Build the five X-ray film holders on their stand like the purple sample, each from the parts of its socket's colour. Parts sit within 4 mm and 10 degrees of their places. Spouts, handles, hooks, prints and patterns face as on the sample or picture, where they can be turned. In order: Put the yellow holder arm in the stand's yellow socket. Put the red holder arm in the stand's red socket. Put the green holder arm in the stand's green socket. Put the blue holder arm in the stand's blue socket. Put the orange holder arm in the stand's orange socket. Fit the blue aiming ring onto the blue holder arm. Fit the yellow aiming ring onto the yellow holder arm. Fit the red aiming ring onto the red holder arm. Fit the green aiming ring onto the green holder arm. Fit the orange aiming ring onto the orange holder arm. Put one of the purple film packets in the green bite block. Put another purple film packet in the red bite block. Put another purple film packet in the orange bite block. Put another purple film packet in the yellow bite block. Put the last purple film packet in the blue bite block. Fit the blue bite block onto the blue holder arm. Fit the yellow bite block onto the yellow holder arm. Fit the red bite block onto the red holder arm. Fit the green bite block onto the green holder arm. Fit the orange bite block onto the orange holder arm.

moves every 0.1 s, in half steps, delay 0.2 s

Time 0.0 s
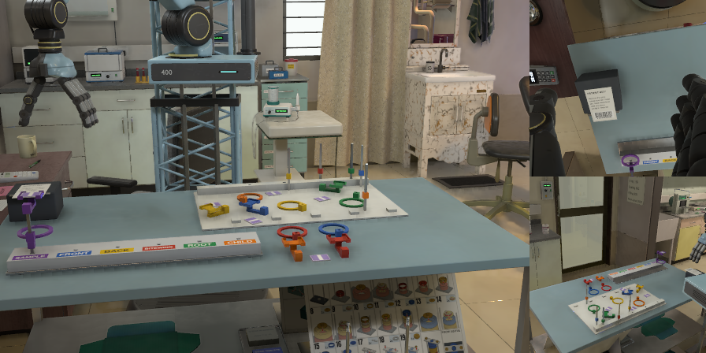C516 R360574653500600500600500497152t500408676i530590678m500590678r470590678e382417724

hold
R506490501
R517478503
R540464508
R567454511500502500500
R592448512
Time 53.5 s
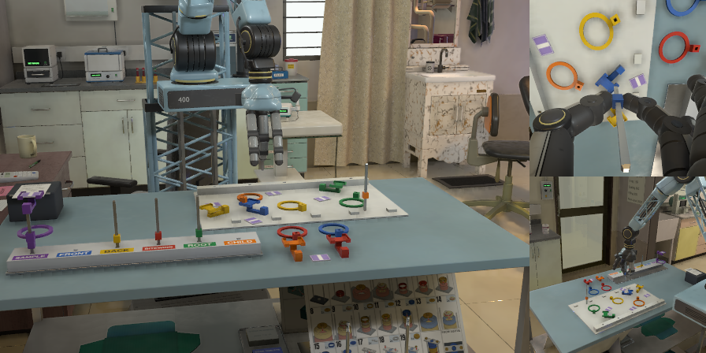C516 R493592622501600495511494401007t500483675i530594676m500514676r470598675e457435691

R398488423498498500500
R398490423500498500500
R400494423500498502500
R400494421498498502500
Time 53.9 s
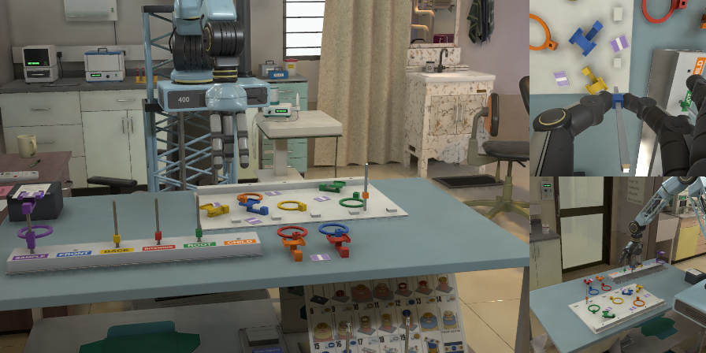C516 R474590607501600494513494401007t500483675i530594676m500514676r470595676e448437687

R400496423498498500500
R398498423498498500500e439534465
R398504423
R400506423
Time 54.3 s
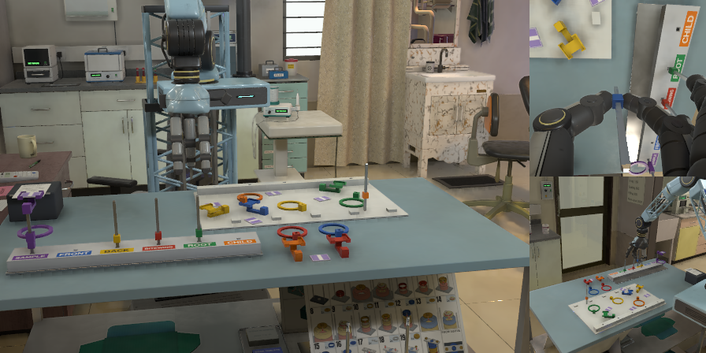C516 R454588591501600494515494401007t500483675i530594676m500514676r470594676e438442680

R400508423
R400512423
R400518423
R402524425
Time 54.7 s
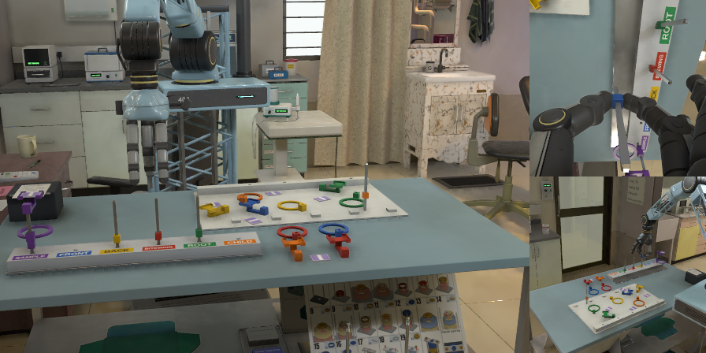C516 R430590573501600494516494401007t500483675i530594676m500514676r470594676e423454669

R403536427
R407548430
R422562441
R441570453
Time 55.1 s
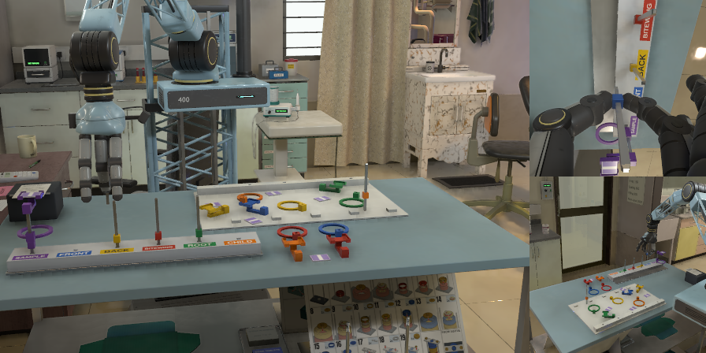C516 R409596557501600495516495401007t500483675i530594676m500514676r470594676e414471659

R467564472
R485550486
R498526498
R500508500
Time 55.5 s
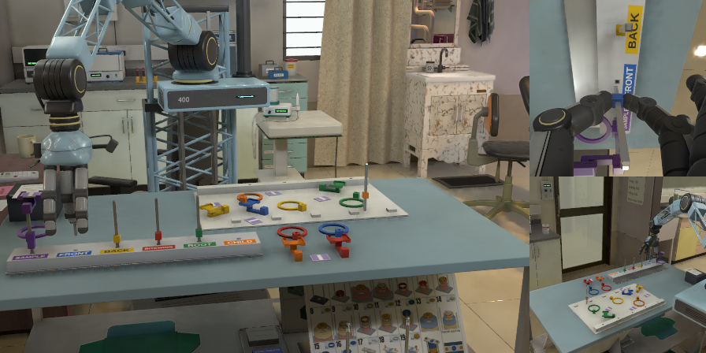C516 R398608549501600495516495401007t500483675i530594676m500514676r470594676e409483653

hold
R502500500
hold
hold
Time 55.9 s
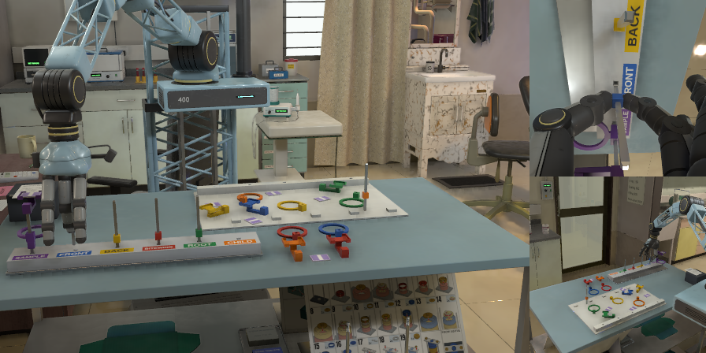C516 R398611549501600494516494401007t500483675i530594676m500514676r470594676e409485652

hold
R502500500
hold
hold
hold
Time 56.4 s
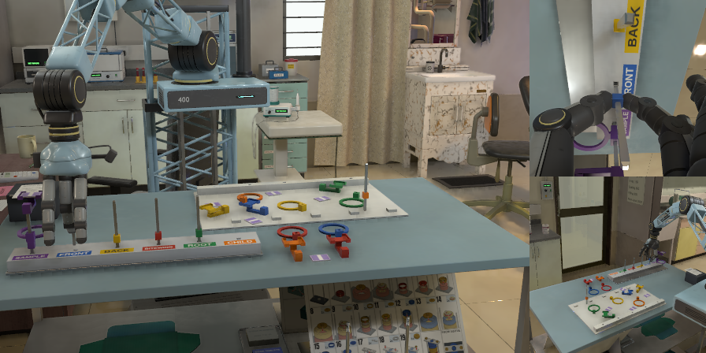C516 R398612549501600494516494401007t500483675i530594676m500514676r470594676e409485652

R500502502
R500508502498502500500
R500514502
R500516502
R500520500
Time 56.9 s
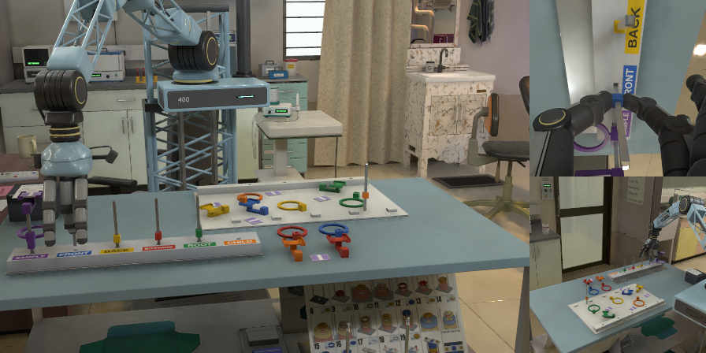C516 R398613549501600493515493401007t500483675i530594676m500514676r470594676e409485652

R500522500
R500522500
R500518500
R500516502
